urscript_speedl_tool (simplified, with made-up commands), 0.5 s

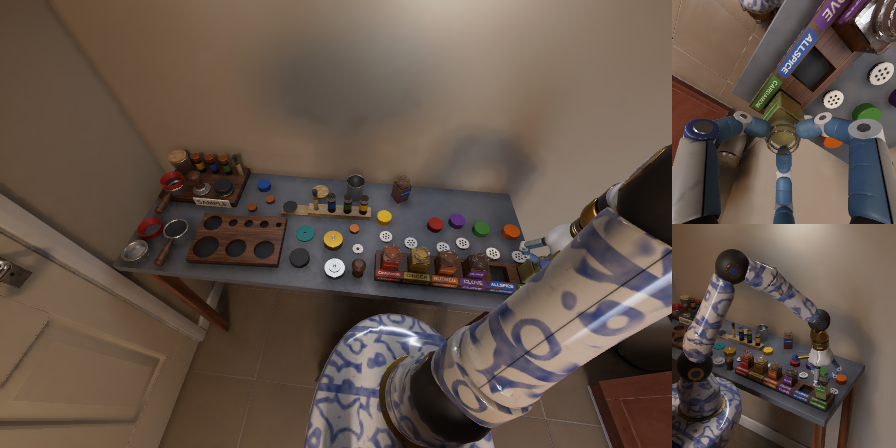R 501 591 303, 9 99 7, -4 -7 100, 32, tips 0 -25 132, 20 11 131, -21 12 131. Base. Camera 1519, 0 81 58, 100 0 0

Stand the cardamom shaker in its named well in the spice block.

speedl(in_tool([-0.005, 0.003, 0.030, 0.08, 0.11, 0.00]), a=5)
rq_move(224)
set_thumb([0.000, 0.000, 0.000])
set_index([0.000, 0.000, 0.000])
set_middle([0.000, 0.000, 0.000])
set_base([0.000, 0.000, 0.000])
